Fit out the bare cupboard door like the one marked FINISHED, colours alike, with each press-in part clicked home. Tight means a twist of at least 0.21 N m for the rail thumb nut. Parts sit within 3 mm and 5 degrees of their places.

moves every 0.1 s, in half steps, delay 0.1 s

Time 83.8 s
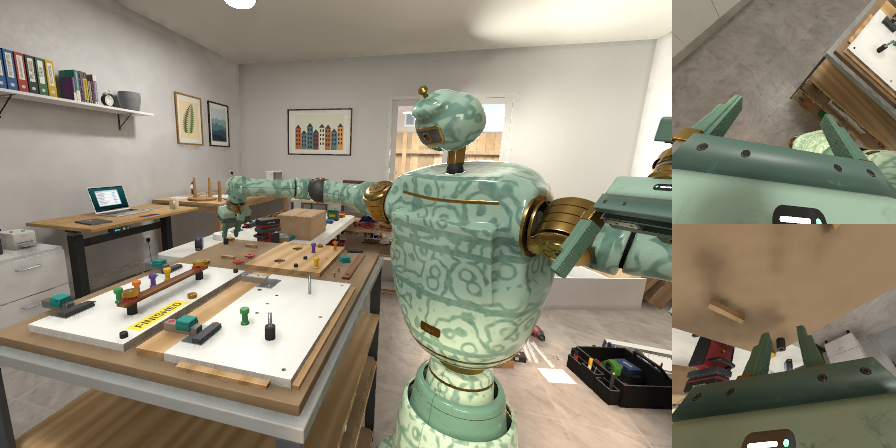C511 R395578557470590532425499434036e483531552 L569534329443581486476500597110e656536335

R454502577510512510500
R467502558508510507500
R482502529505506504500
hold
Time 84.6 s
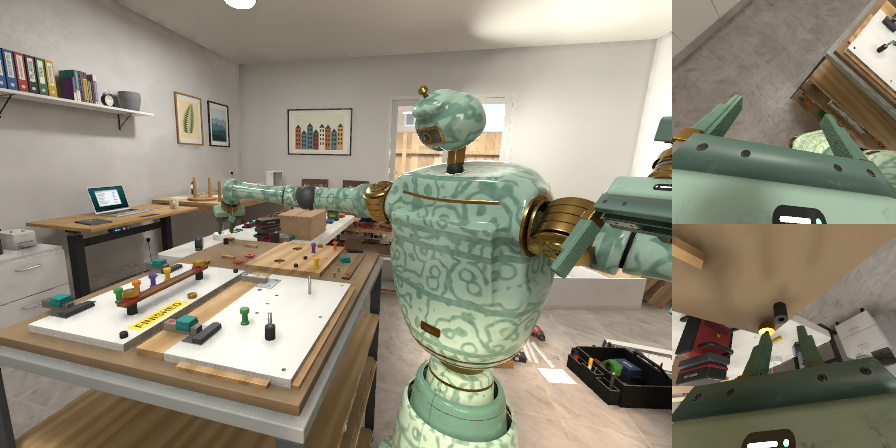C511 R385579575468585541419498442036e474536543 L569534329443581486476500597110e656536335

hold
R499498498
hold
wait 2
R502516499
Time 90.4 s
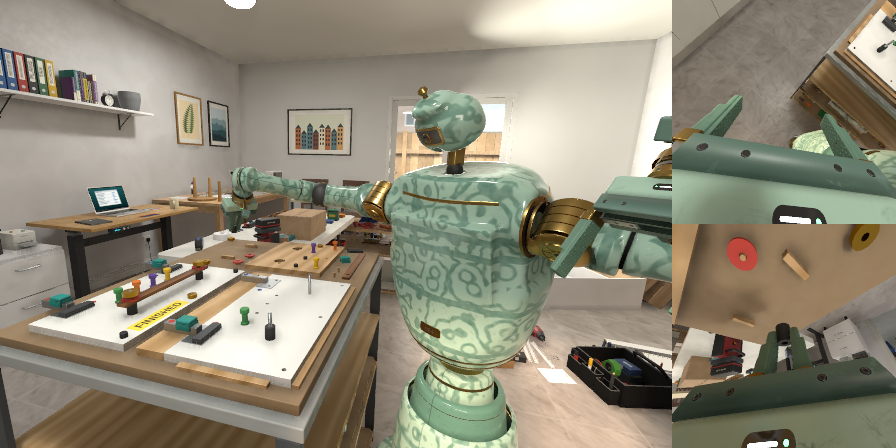C511 R407565535464584540423498436018e485534554 L569534329443581486476500597110e656537335

R557500394499496498500
R555500395499496498500
R557500394499496498500
R557500394499496498500
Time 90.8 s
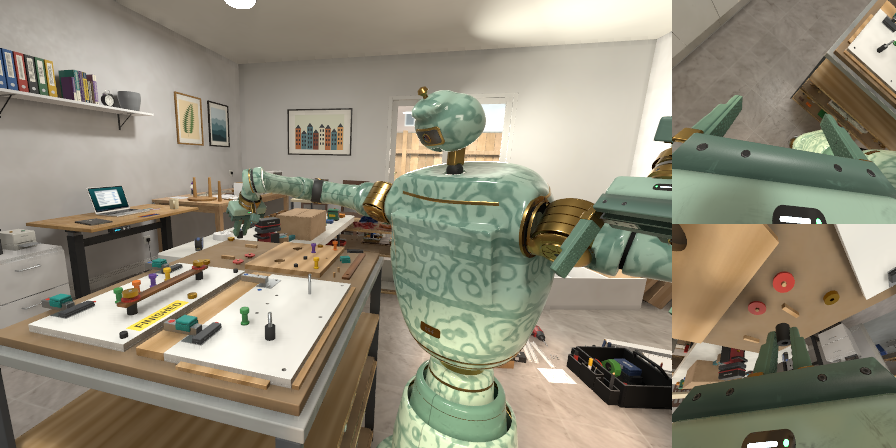C511 R419565513464585539425498433018e481530550 L569534329443581486476500597110e656537335

R557500394499496498500e461452449
R557500394499496498500e457446442
R558498395499496498500e458442432
R558500395498496497500
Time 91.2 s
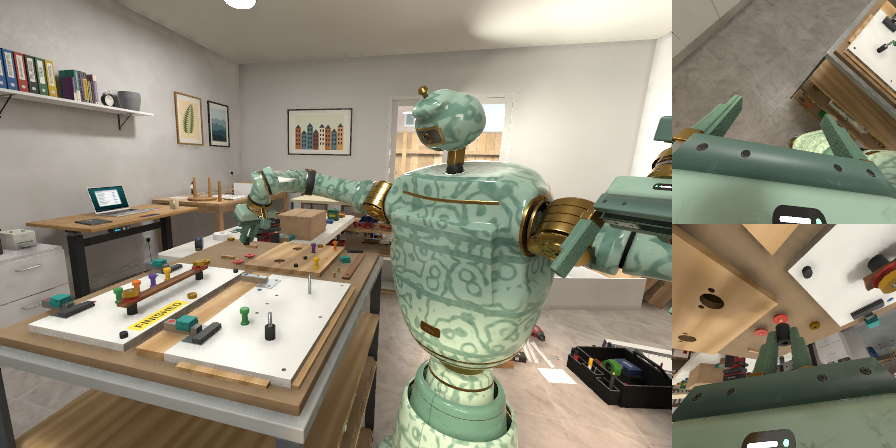C511 R431565491463585538427499431018e473521540 L569534329443581486476500597110e656536335

R557500394499496498500
R557500394499496498500
R558500393499494498500
R559500394
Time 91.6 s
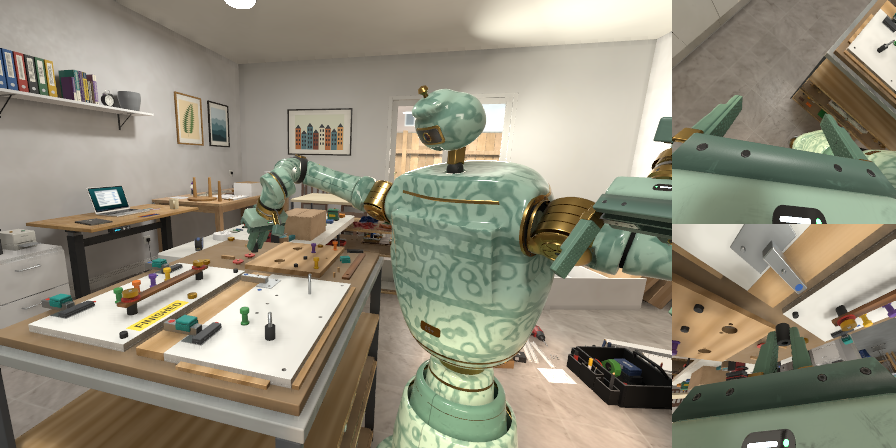C511 R443565470462585537429499429018e466509522 L569534329443581486476500597110e656536335

R559500394499496498500
R558500393499496498500
R558500393499494498500
R558500395
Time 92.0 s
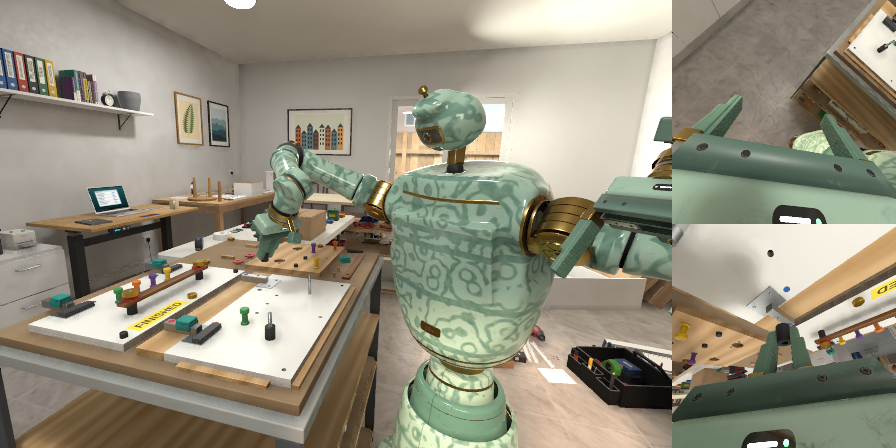C511 R455565448462585536432500427018e463500499 L569534329443581486476500597110e656536335

R559500397499496498500
R549502412499496498500
R539502431
R522502462
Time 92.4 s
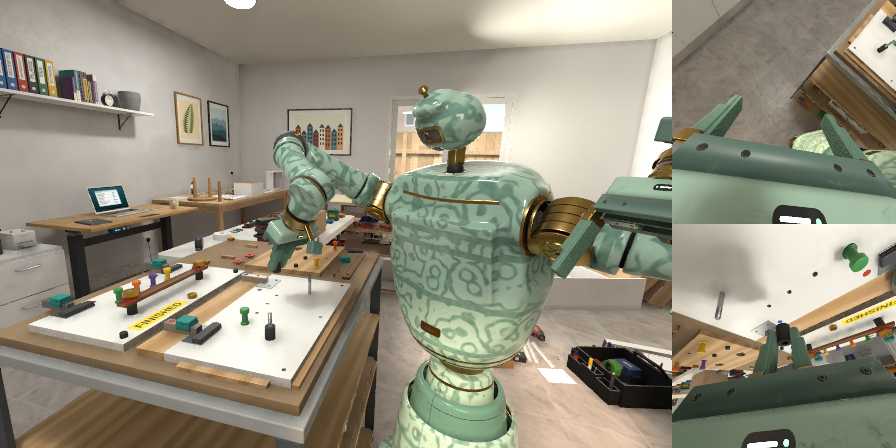C511 R467565428461585535434501425018e467495476 L569534329443581486476500597110e656536335

R509502488497498499500
hold
R501500502
hold
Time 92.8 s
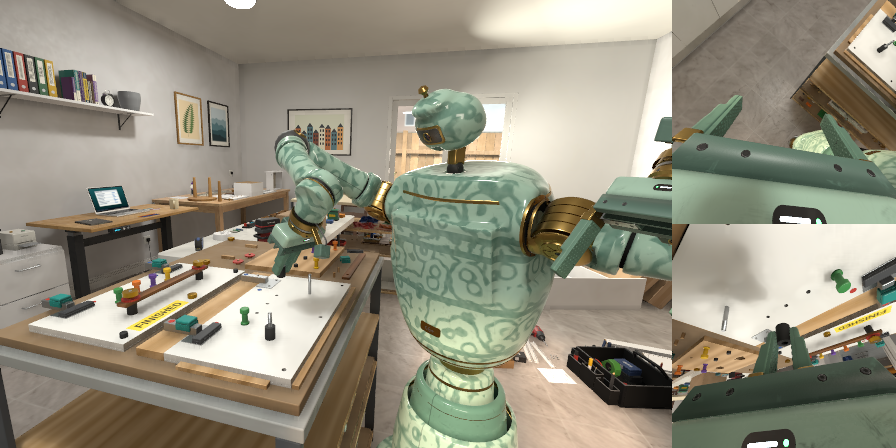C511 R470565423461586533435500424018e469495471 L569534329443581486476500597110e656536335

hold
B500502497
B500509486
B501518471
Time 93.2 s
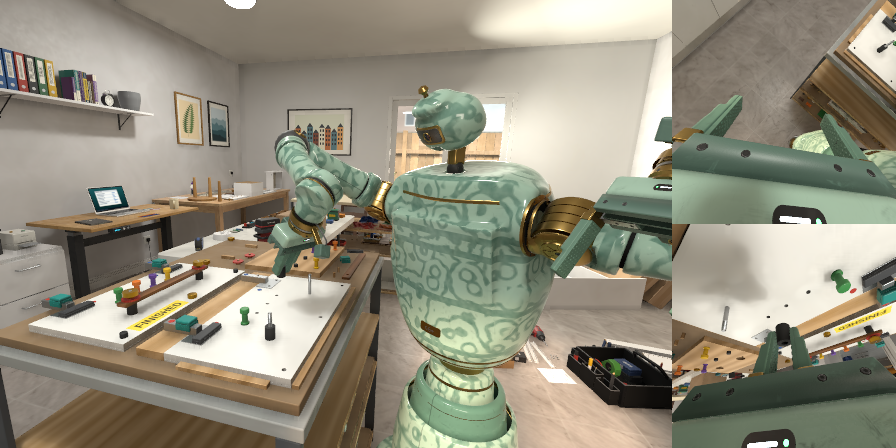C511 R470565423461586533435500424018e469495471 L569534329443581486476500597110e656536335

B502528457
B502535444
B503541434
B504545429
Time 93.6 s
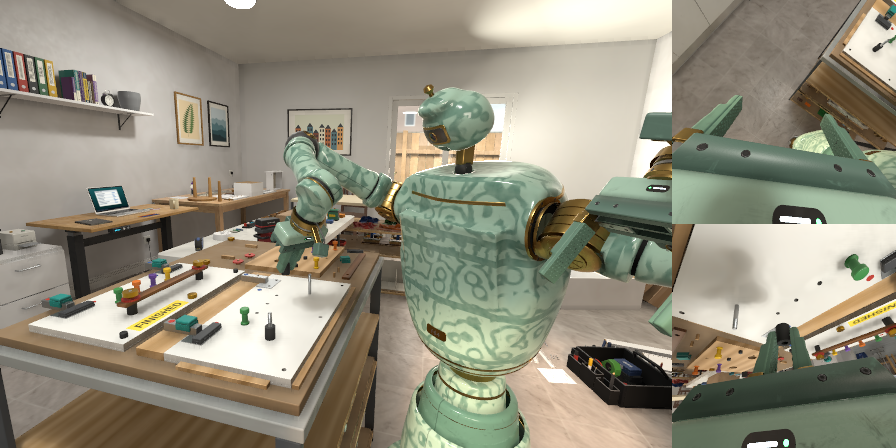C511 R472565429466586538427500432018e477495477 L560534323442581493488500599110e647536319

B504548425
B504547425
B504543431
B503540437
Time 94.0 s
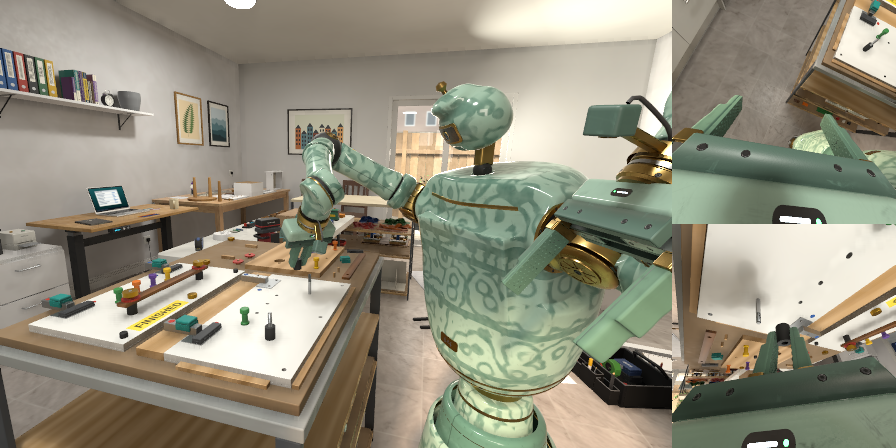C511 R478565437474586544414500449018e492495483 L541534316442581506509500600110e625536294

B502532449
B501524462
B501515476
hold
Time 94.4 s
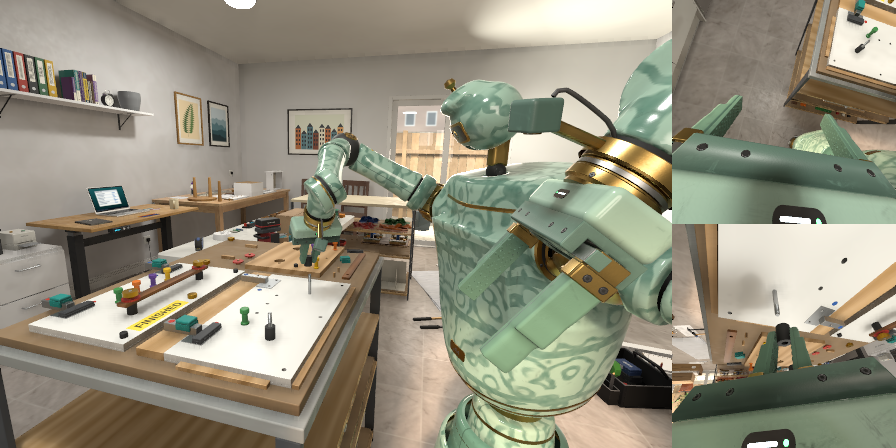C511 R483565443481586548407500463018e505495486 L527534313443581515524500597110e606536278

hold
hold
hold
hold
